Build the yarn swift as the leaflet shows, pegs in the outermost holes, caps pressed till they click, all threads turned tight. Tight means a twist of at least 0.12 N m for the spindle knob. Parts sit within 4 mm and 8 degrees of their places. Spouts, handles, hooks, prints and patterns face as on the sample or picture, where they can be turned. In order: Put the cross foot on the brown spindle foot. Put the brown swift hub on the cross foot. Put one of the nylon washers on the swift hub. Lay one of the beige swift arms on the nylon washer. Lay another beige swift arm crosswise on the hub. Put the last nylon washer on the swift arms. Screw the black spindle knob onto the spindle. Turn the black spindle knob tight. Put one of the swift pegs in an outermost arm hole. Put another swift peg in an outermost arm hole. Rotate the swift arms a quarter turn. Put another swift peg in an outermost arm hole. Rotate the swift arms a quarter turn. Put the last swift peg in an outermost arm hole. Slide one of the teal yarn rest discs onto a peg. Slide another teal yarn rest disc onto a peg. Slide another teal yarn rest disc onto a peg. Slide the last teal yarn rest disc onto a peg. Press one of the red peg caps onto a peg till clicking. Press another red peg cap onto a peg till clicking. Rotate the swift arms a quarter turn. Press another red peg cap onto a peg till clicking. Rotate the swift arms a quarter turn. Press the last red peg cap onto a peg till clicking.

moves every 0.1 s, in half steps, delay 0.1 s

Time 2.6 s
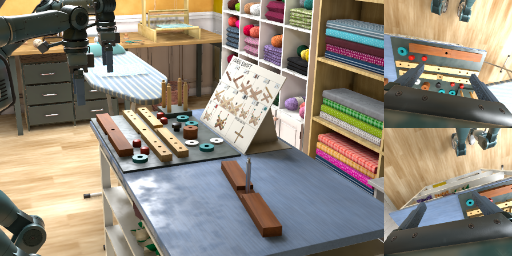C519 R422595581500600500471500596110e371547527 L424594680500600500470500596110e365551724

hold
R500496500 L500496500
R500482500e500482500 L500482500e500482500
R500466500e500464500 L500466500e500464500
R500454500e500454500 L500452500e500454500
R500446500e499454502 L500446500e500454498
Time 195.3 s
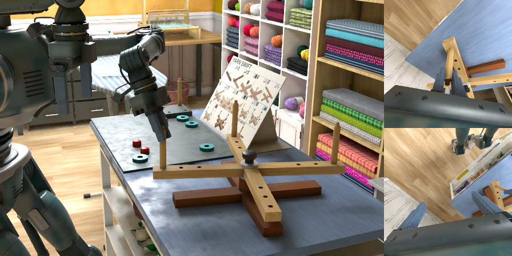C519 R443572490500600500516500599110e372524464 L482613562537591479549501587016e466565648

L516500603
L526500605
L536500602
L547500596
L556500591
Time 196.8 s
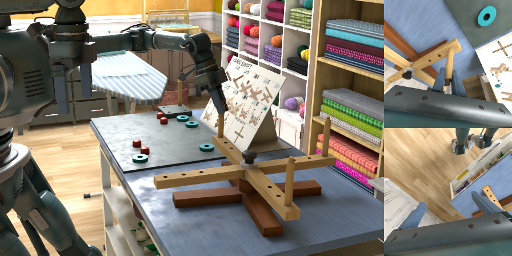C519 R443572490500600500516500599110e372524464 L525613617536591480549500587016e454569682

L526500506
hold
hold
hold
hold
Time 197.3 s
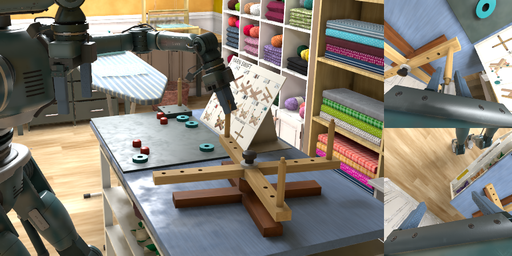C519 R443572490500600500516500599110e372524464 L529613618537591480549500587031e454569681

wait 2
L500482500
L499460502500498500500
L496442516500492500500
L490438533500484500500
L484454566500476500500
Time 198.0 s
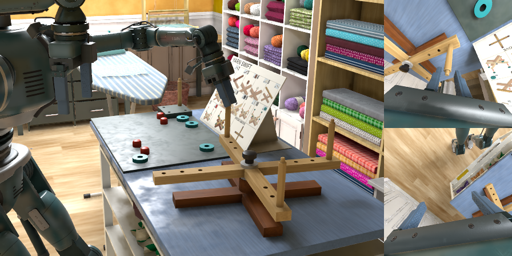C519 R443572490500600500516500599110e372524464 L528606619538591481546500589031e454567681

L474480593500472500500
L469502607498472500500e446500565
L470512609498472500504e440504565
L471518606500472500500e440504556
L469518607500472502500e442512550
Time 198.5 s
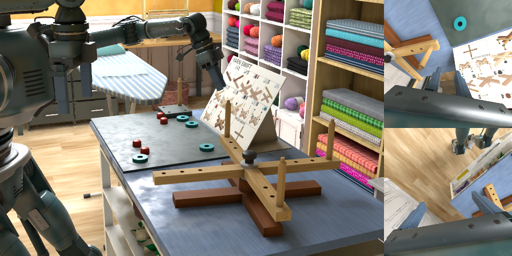C519 R443572490500600500516500599110e372524464 L521602645542590491521501598035e439565698

L469516607500472502500e439512546
L469516607500472500500
L469514607500472500500
L467512607500472502500
L469512607502472501500
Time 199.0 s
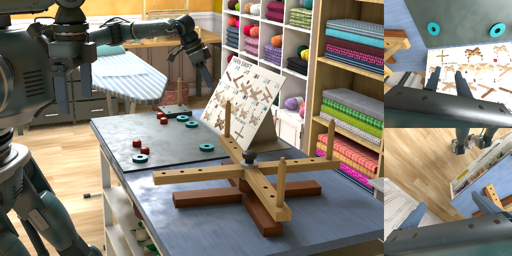C519 R443572490500600500516500599110e372524464 L512606674543590501495501600035e422568709

L469512607502472500500
L469512607500472500500
L468512609500470500500
L468510609500470500500
L467510607500472500500
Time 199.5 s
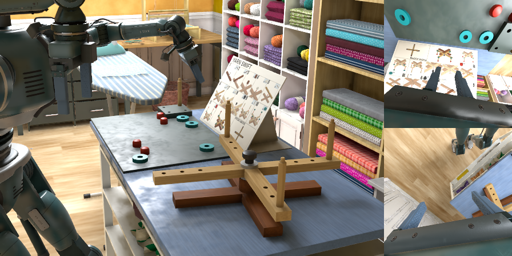C519 R443572490500600500516500599110e372524464 L503609703540591513469500595035e408570714

L467510607500472500500
L467510607502472500500
L469508607502472500500
L467508607500472502500
L467508607500472502500
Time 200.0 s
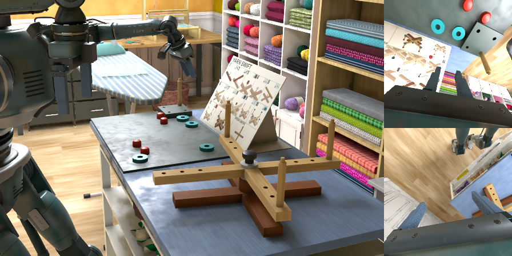C519 R443572490500600500516500599110e372524464 L495611729537590522447500585035e401570716

L467510607500472500500
L468520603502470500500
L471528592502470500500
L481534563500478500500
L488534534500484500500
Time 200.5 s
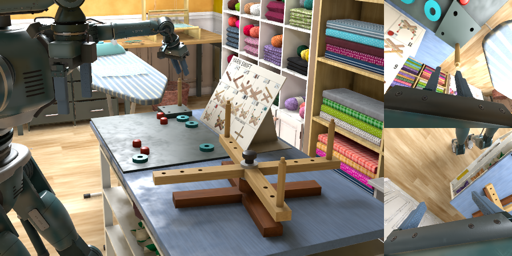C519 R443572490500600500516500599110e372524464 L486617758528591531425500567035e400570716

L495520512
L499506502
hold
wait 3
L501500498
hold
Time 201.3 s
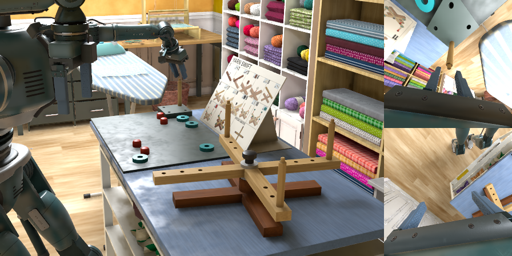C519 R443572490500600500516500599110e372524464 L485620761527591533422500563035e400570716

hold
hold
L498516499
L496532499
L496542501
L498544500
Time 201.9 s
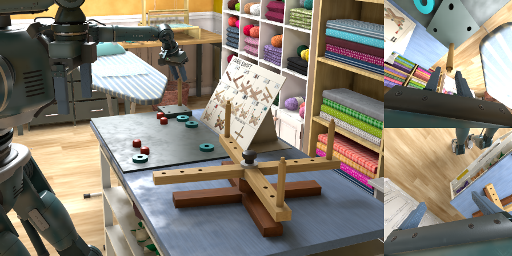C519 R443572490500600500516500599110e372524464 L485623760527591533422500563035e400570716

L500540500
L500534500
L500520500
hold
hold
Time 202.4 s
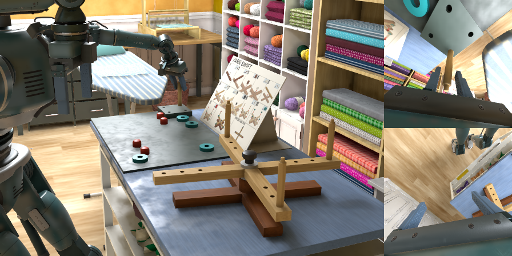C519 R443572490500600500516500599110e372524464 L485633760527591533422500563035e401571716

L500500500500500500465
L500500500
hold
hold
hold
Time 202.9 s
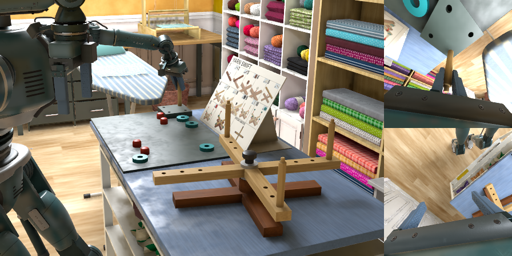C519 R443572490500600500516500599110e372524464 L484633760527591533422500563017e401571716

hold
L500496500
L500480500
L500460498
L500438494500504500500
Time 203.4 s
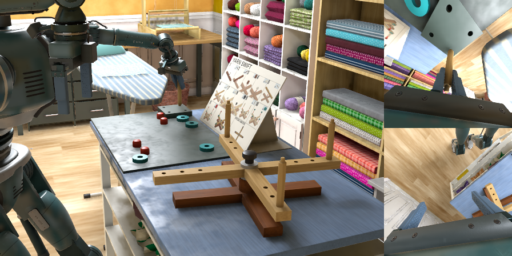C519 R443572490500600500516500599110e372524464 L484629760527591533422500563016e400570716

L502428483500510500500
L502432452500520500500
L502444417500530500500
L501462397500534500500
L500478386500536500500e472500503
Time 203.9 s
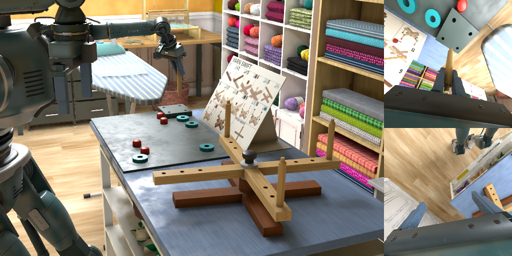C519 R443572490500600500516500599110e372524464 L485613745533590527437500577016e393569717

L501488382498534500500e482504502
L501492380498532500500e488504501
L501494380498532500500
L499498383498530500500
L499496381498530500500
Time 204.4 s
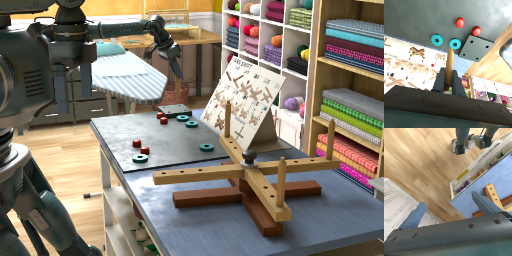C519 R443572490500600500516500599110e372524464 L485610717539590517460500591016e390569717

L499494381500530502500
L499494383500530502500
L501494382498530500500
L499494383498528500500
L499494383498528500500
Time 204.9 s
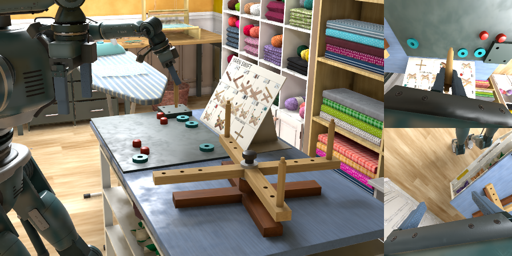C519 R443572490500600500516500599110e372524464 L485608682542591505488500599016e398569716

L499492383500528500500
L498492385500528500500
L498492383498528500500
Re500500500 L498492385498528500500e574498475
L498490383500528498500
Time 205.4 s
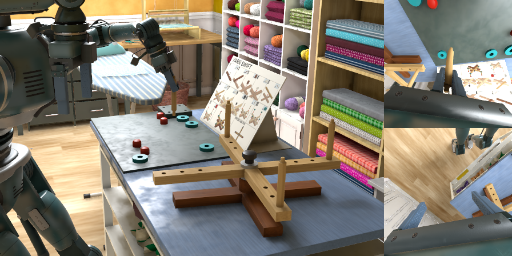C519 R443572490500600500516500599110e372524464 L485606651542591494514500599016e416570712

L498490383500528498500
L496492384498526500500
L496492386498526500500
Re500500500 L496490384500528500500e583490436
L496490384500528500500
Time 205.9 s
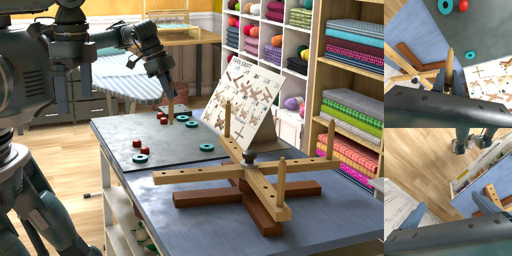C519 R443572490500600500516500599110e372524464 L484604619539590484538500592016e439569698

L496490384500526498500
L496490386500526498500
L496490386500526498500
L494490384500526498500
L494490384500526498500
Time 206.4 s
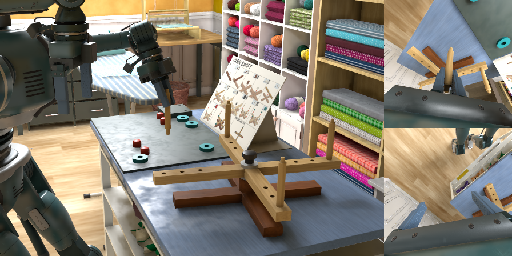C519 R443572490500600500516500599110e372524464 L483602591536590476558499582016e455567680

L494490386500528498500e537484410
L494494386499528496500e530484406
L494498386501528496500e524492407
L493506390501530496500e518502407
L494516401501532496500
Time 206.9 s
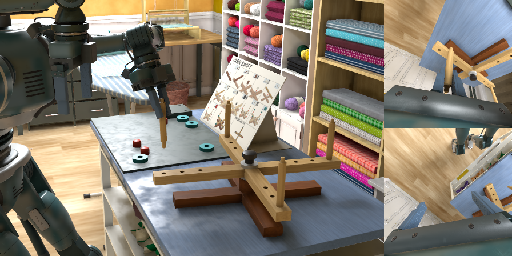C519 R443572490500600500516500599110e372524464 L482600560530590468576497564016e465564654

L496528435501524496500
L499534469501514498500
L500522492500508500500
L500508498
L500502500500500500500
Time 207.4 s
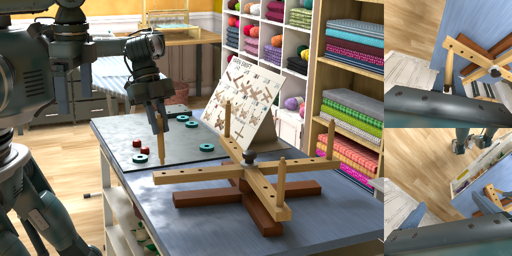C519 R443572490500600500516500599110e372524464 L481606548527590465586495551016e466567642

hold
hold
L503506497
L506514490501500498500
L504522491
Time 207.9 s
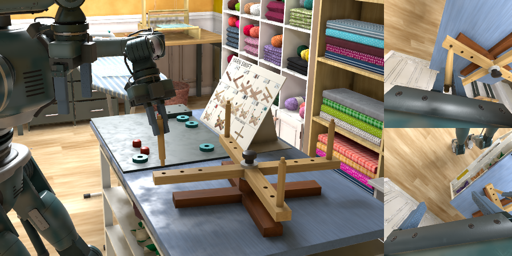C519 R443572490500600500516500599110e372524464 L481607548527590465586494551016e466567641

L501522498
L500514500
hold
L500500500
hold
hold
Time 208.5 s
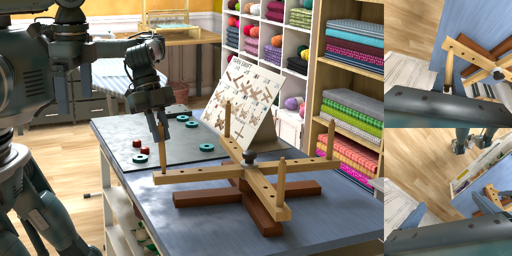C519 R443572490500600500516500599110e372524464 L482611547528590465586493551016e466569640

hold
L500500502
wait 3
L498502500
L498506500
L500508498
L501508498
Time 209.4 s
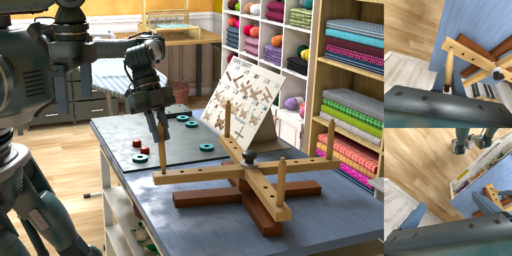C519 R443572490500600500516500599110e372524464 L481612547528590465586493551016e466570640

L503506497
L503506497
L502508500
L499512502
L499516502
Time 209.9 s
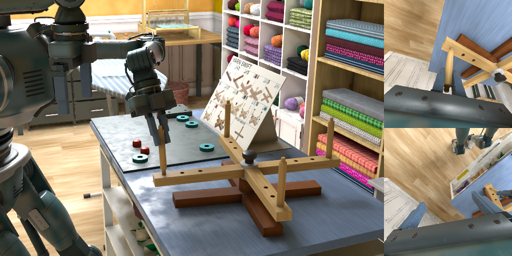C519 R443572490500600500516500599110e372524464 L482614546528590465586493551016e466571640

L500518500
L500520500
L500518500
L502502501499500502500
L507484502498500507500
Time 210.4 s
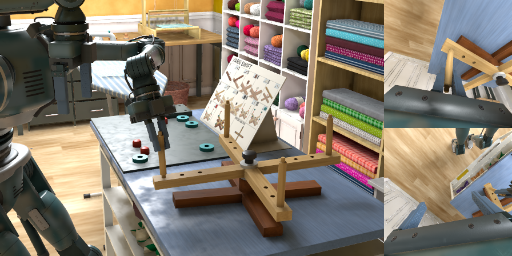C519 R443572490500600500516500599110e372524464 L482617547528590465586493551016e466572641

L509470502499500511500
L508468500499500511500
L506478499
hold
L500498500
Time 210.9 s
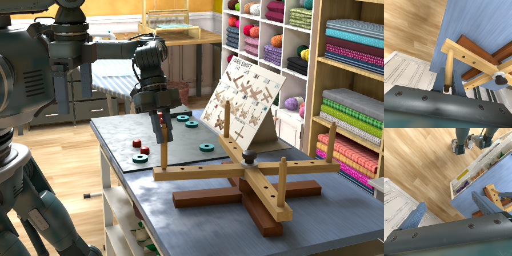C519 R443572490500600500516500599110e372524464 L483612547521591464586500551016e466571641

hold
hold
L498510500
L498518500500500498510
L498514500500500498508
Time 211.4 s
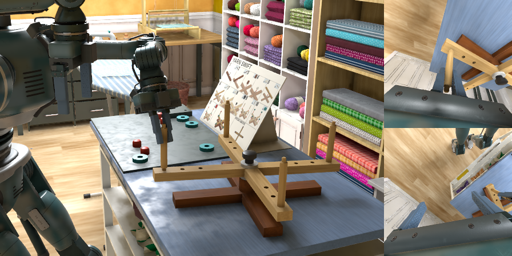C519 R443572490500600500516500599110e372524464 L483613547522591464586500551018e466571641

hold
hold
L500500500502500500500
L498490500507500502500
L498476500510500508500
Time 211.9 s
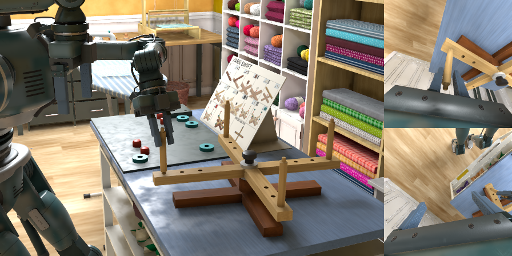C519 R443572490500600500516500599110e372524464 L483614547522591465586499551024e466572641

L499464502515500509500
L499458504517500510500
L499456504519500512500
L497456503519500512500
L497460503517500510500
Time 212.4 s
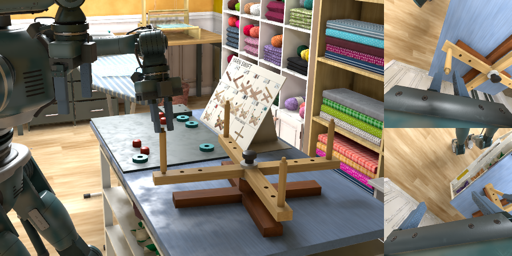C519 R443572490500600500516500599110e372524464 L483604548513597479586500551024e466564634

L499470502513500509500
L499484502508500506500
hold
L500500500
L502500500500500498476
hold
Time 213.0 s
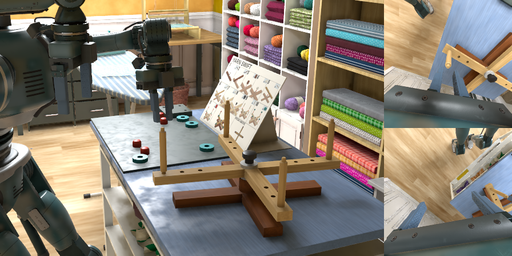C519 R443572490500600500516500599110e372524464 L482598548507599487586500551024e465559628

L500500500500500500500
hold
hold
hold
hold
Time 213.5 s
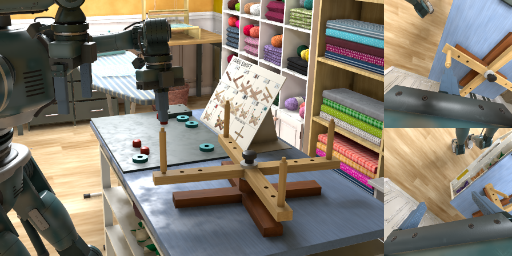C519 R443572490500600500516500599110e372524464 L482598548508599486586500551000e465559628

hold
L498510499
L498520499
L496524499501500496500
L492522500502500493500
L491522498502500491500
L493524498500500494500
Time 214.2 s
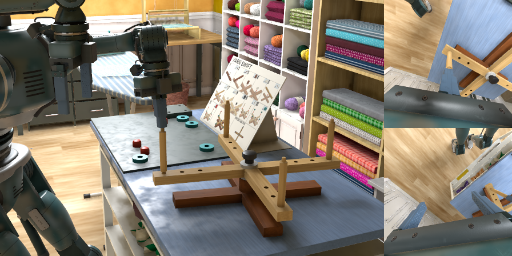C519 R443572490500600500516500599110e372524464 L481603548510599487586497551000e465561628

L496528499501500496500
L496530501501500496500
L498534499501500496500
L498536500501500496500
L499544502503500497500
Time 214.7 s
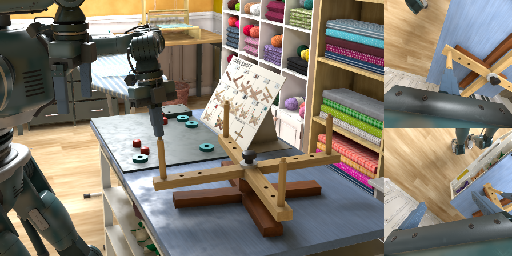C519 R442572490500600500516500599110e372523464 L479608547517598487586492551000e465563629

L500550502504500499500
L500550502
hold
L503546503
hold
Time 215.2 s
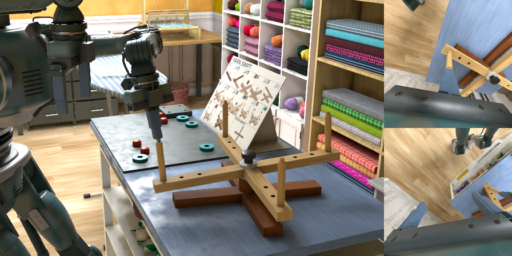C519 R442572490500600500516500599110e372523464 L479609547520597487585489551000e465563629

L503542503
L505530505504500507500
L507514504502500510500
L509498504501500512500
L509486504499500513500
L509484502499500511500
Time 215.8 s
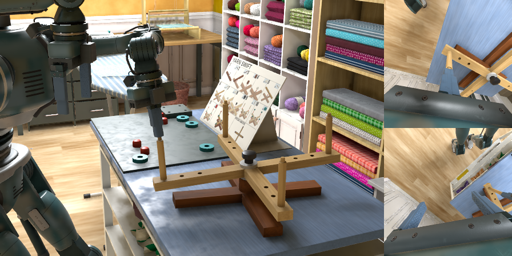C519 R442572490500600500516500599110e372524464 L480608548516598488586493551000e465563629

L509484502498500509500
L506486500500500506500
L507486502499498504500
L505476503499496504500
L502462510500492502500
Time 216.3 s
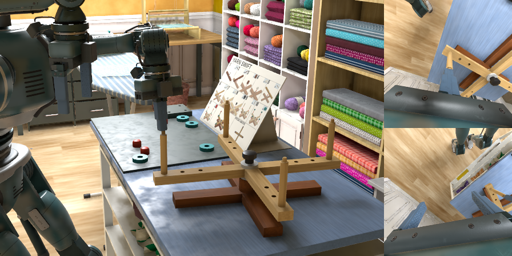C519 R443572490500600500516500599110e372524464 L482603548508599487586500552000e465561629

L499458535505476503500
L498464566510456506500
L501484593511448510500
L500506605509448510500
L497522612507450511500
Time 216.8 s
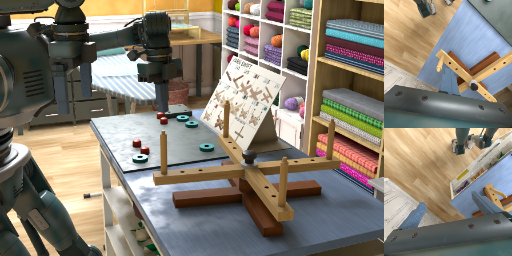C519 R443572490500600500516500599110e372524464 L482595564506600494565500576000e465557641

L495528611507454511540
L496532608507456511540
L498532606505454511540
L498530606505454511540
L496528606503454512540
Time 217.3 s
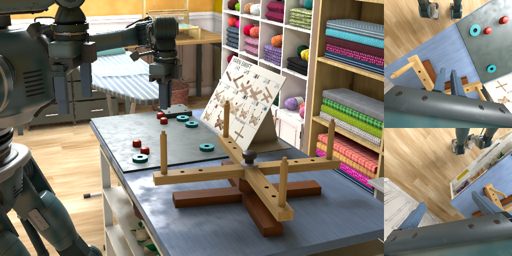C519 R443572490500600500516500599110e372524464 L481602590499600500530501595018e463562661

L495528604503454512537
L498528606500454510500
L497528604500454510500
L497528604499452511500
L499526603499452511500
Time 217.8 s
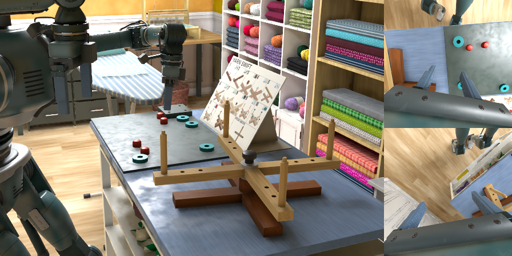C519 R443572490500600500516500599110e372524464 L479611621489599497483501599064e448569689

L499526603499452511500
L499526603497452511500
L501526603496452509500e430504557
L501526603496452509500e432502548
L503524602494450508500e434502541
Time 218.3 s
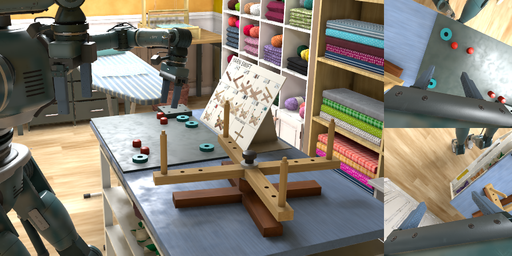C519 R443572490500600500516500599110e372524464 L479618649483598487442501581064e430571705

L505524602494450508500
L507524601493452506500
L507526603491452506500
L509524603491450506500
L512524604491450504500
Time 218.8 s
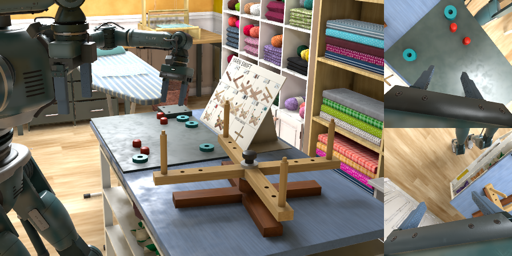C519 R443572490500600500516500599110e372524464 L480624677485595472411500547064e415572712

L513524602490452502500
L515524601492450502500
L518524603492450502500
L519526602490450500500
L519532600489448499500
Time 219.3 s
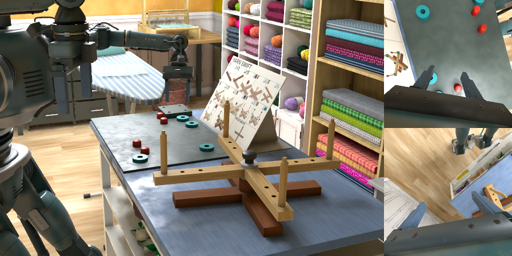C519 R443572490500600500516500599110e372524464 L484630704499591459400500502064e411573713

L518540595489446499500
L517544584491448496500
L514544556493460496500
L507540529495474497500
L504526509500486498500
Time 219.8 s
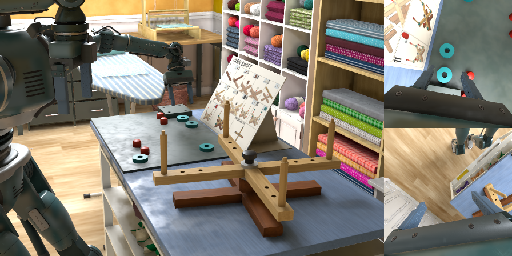C519 R443572490500600500516500599110e372524464 L488640724519587455408500462064e414575712

hold
hold
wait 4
L500500498
hold
hold
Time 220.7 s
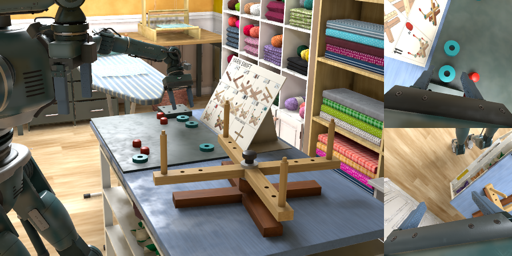C519 R443572490500600500516500599110e372524464 L488643725522587456410501456064e414576712

hold
L500514498
L500526498
L500536498
L500540500
L498538500
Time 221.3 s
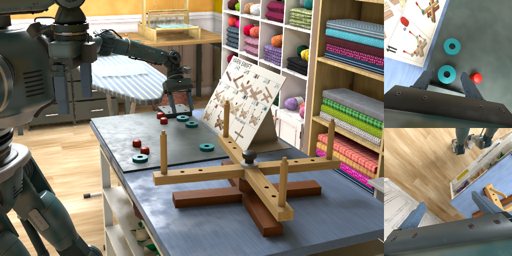C519 R443572490500600500516500599110e372524464 L488649725522587455410501456064e416578712

L500530500
L498516500
hold
hold
L500500500500500500460
